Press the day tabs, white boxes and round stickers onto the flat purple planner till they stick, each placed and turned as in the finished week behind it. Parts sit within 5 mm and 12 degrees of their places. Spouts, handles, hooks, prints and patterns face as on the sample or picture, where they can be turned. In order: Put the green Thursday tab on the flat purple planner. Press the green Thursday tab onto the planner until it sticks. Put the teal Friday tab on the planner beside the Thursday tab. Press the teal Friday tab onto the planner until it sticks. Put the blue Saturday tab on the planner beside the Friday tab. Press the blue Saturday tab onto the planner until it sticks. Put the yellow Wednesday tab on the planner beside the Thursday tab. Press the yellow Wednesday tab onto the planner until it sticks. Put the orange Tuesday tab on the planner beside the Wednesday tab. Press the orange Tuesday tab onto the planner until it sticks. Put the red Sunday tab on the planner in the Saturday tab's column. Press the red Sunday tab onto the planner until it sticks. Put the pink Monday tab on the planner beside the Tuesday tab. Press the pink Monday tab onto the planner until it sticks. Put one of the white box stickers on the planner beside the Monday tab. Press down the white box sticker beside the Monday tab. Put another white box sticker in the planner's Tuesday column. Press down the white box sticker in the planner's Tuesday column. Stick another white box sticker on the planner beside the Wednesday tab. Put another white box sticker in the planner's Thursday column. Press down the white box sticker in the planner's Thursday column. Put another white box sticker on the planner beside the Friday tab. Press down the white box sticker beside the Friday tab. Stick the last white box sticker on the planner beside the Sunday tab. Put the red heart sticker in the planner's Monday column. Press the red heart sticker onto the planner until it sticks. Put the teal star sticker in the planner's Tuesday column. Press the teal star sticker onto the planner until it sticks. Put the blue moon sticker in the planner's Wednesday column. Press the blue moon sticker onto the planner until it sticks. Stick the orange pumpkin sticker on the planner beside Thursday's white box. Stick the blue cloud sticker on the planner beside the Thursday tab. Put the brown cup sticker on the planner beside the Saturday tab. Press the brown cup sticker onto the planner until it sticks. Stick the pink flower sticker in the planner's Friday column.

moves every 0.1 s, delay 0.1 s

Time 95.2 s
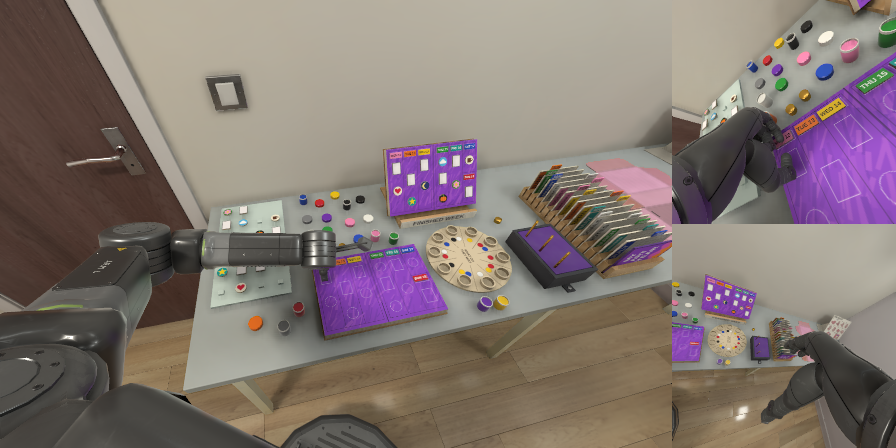C546 R605519290500600500534500594096t515488623i521606624m504606625r487607622l472604602e607500195 L488659356502600492522492403009t518471607i518437607m507457574r490460566l479461559e416594320 E520546

hold
Li500498502
hold
L500500499t499506500i498491503
L500495499t499510501i498486503e499495502
L492489500i498485502e491490501
L478484502500500500500t500505500i499490500e479485497
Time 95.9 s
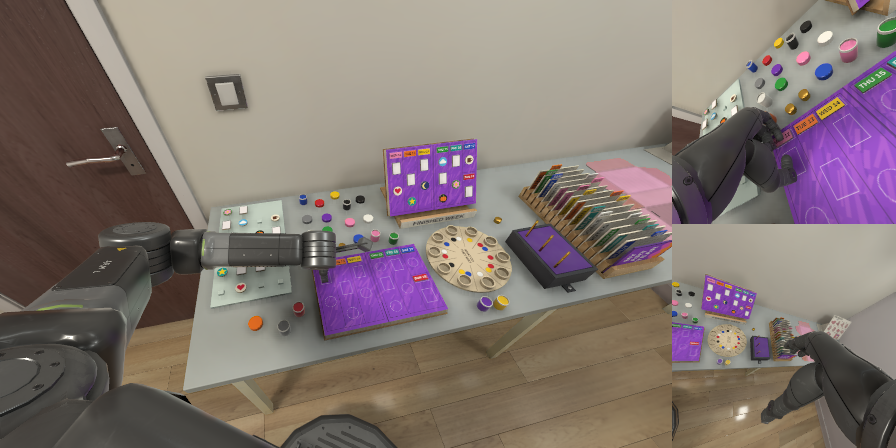C546 R604519289500600500534500594096t515488623i521606624m504606625r487607622l472604602e607500195 L488658355502600492522492403021t517478607i516427609m507457574r490460566l479461559e414593320 E520546

L462485502501500500500t500501499i500500499
L450490502502501500500i501504499
L443497502
L441499503501500501500i500503500
L442500503501500501500
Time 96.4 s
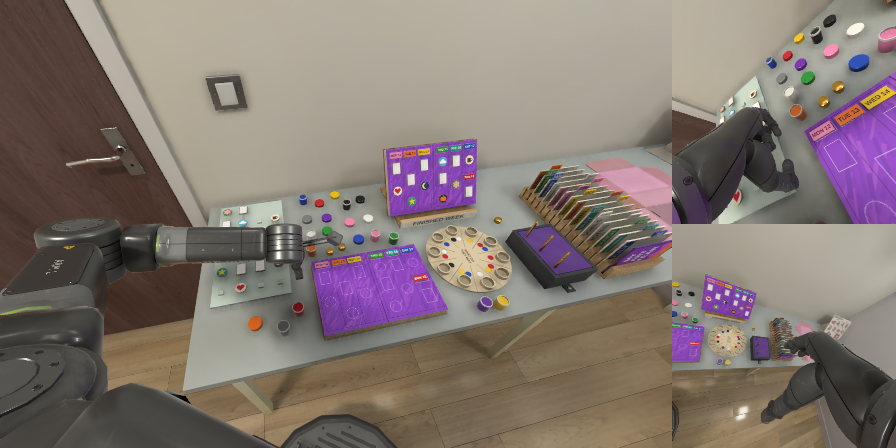C546 R605519289500600500534500594096t515488623i521606624m504606625r487607622l472604602e607500195 L466654356501600494521494402024t517480606i517425608m507457574r490460566l479461559e395584311 E520546

L442499503502500500500i500501500
L444500502502500500500
L445502502
L455508502502500501500
L467515502
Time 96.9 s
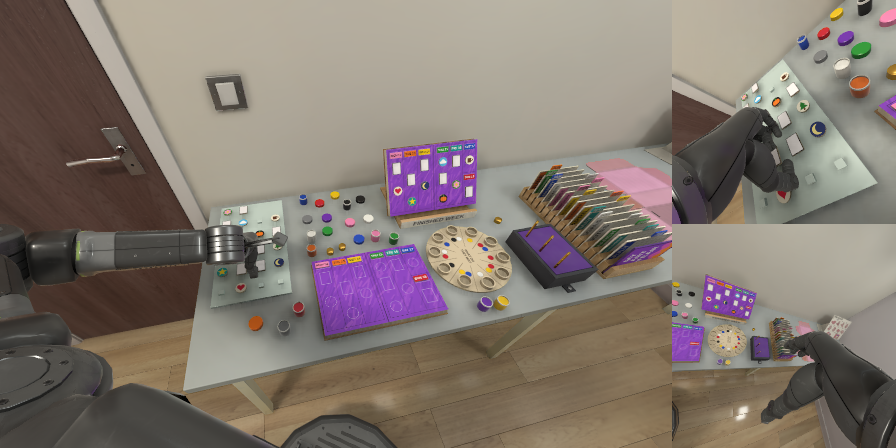C546 R605519290500600500534500594096t515488623i521606624m504606625r487607622l472604602e608500195 L438654357501600496521496402023t517480606i517426608m507457574r490460566l479461559e380572298 E520546

L482518501
L493515501
L499510500
L501505500
L501503500
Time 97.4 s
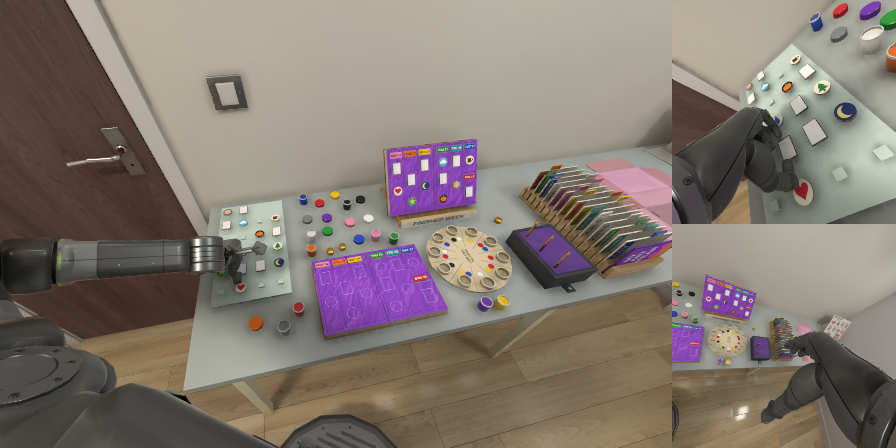C546 R605519289500600500534500594096t515488623i521606624m504606625r487607622l472604602e608500195 L431661357500600498521498402023t517480606i517426608m507457574r490460566l479461559e379573296 E520546

Le501497503
hold
hold
L501499500500500500500
Lt500499500i500503500
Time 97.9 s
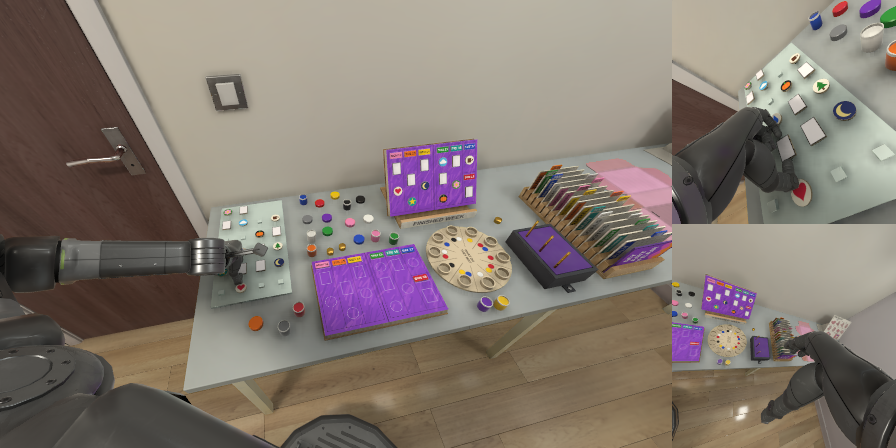C546 R605519290500600500534500594096t515488623i521606624m504606625r487607622l472604602e608500195 L432662357500600498521498402023t517480606i517426608m507457574r490460566l479461559e379572297 E520546

Lt500496500i500504500
hold
Lt500499500
Lt500499499i500501499m500500499r500500499l500500499
Lm500500498r500500498l500499498
Lt500499500m500500497r500500497
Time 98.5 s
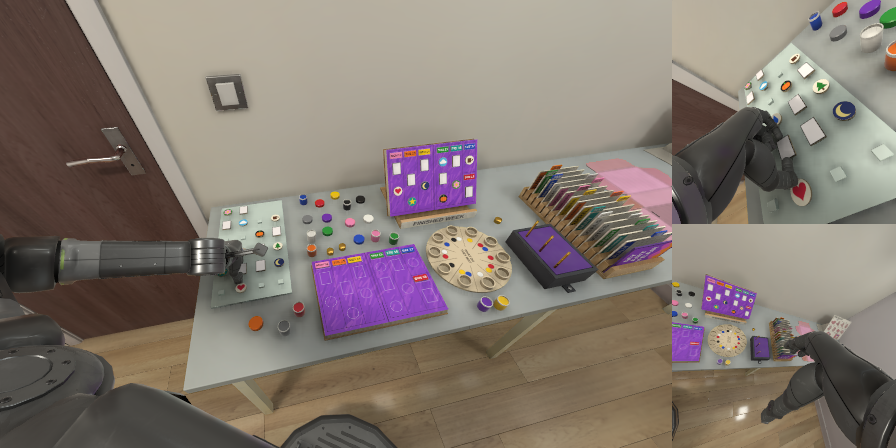C546 R605519290500600500534500594096t515488623i521606624m504606625r487607622l472604602e608500195 L432662357500600498521498402018t517477606i517430607m507457573r490460565l479461559e379572297 E520546

Li500501500l500499498
hold
Li500502500r500499499
Lt500499500
L500498501
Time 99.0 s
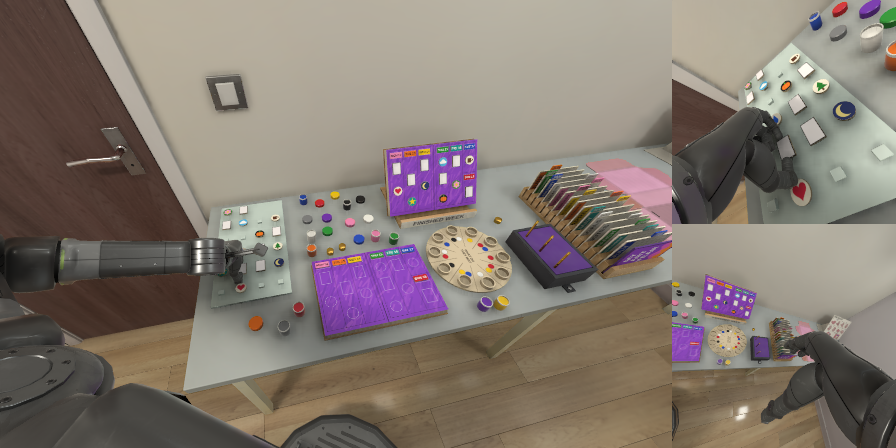C546 R605519290500600500534500594096t515488623i521606624m504606625r487607622l472604602e608500195 L432662357500600498521498402018t517477607i517430608m507457571r490460563l478460557e379572297 E520546

L500496500t500498499
L500494500m500500499
L501493500
L501490501t500499500
L501489501m500500501r500500501
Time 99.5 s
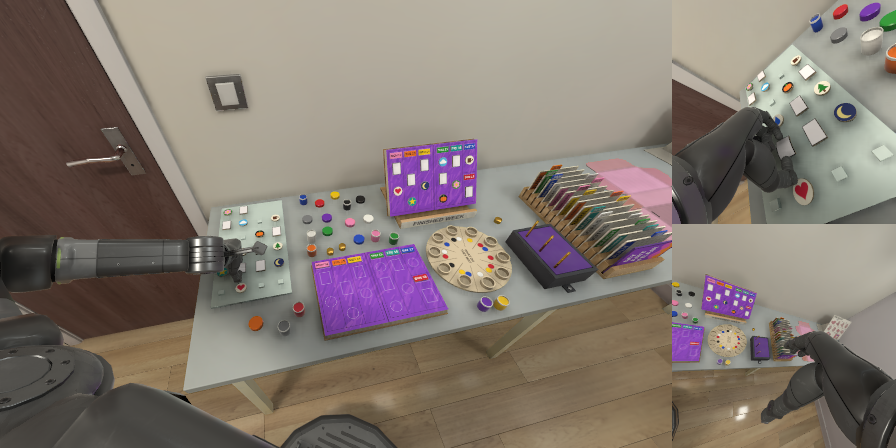C546 R605519290500600500534500594096t515488623i521606624m504606625r487607622l472604602e608500195 L432660357500600498521498402016t517475606i517432607m507457570r490459562l478460557e379571297 E520546

L500492500l501501501
Lm500500502
Lr500500501
hold
Ll500500501
Lm500500501r500500501
hold
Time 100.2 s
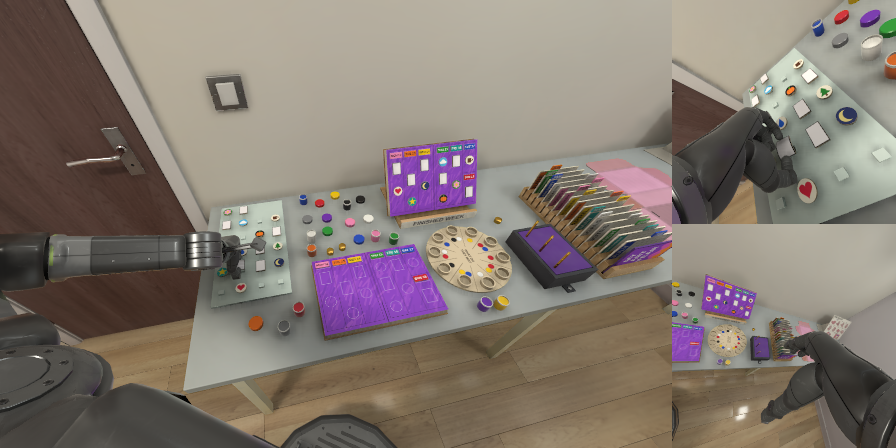C546 R605519290500600500534500594096t515488623i521606624m504606625r487607622l472604602e608500195 L431657357500600498521498402015t517475606i517432607m507457572r491459564l479461558e378570296 E520546

L502499501
hold
hold
Li500499500
hold
hold
